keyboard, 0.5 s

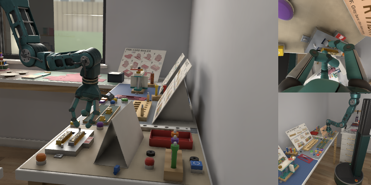R -191 321 960, -9 90 -42, -5 -42 -90, 32, tips 0 30 107, 19 11 152, -19 11 153. Base. Camera 372, 1 20 98, 100 -4 0

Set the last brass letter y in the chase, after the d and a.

> d5 r12 w127 e1 l2
